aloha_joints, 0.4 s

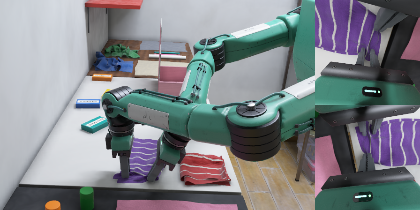R joints 76 -16 -99 60 55 -79 84, 614 223 16, 41 -6 -91, -1 -100 6, 3. L joints 72 29 -82 70 78 -89 -140, 689 206 16, -9 3 -100, 1 100 3, 16. Torso joints 617. Base. Camera 611 1064 570, 0 -93 -38, -100 -1 4
[1.258, 0.503, -1.427, 1.225, 1.354, -1.554, -2.440, 0.15, 1.321, -0.287, -1.725, 1.056, 0.960, -1.379, 1.460, 0.02, 0.617, 0.000, 0.000, 0.000]

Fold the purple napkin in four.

[1.255, 0.545, -1.399, 1.278, 1.366, -1.530, -2.428, 0.36, 1.316, -0.287, -1.727, 1.052, 0.959, -1.374, 1.459, 0.00, 0.617, 0.000, 0.000, 0.000]
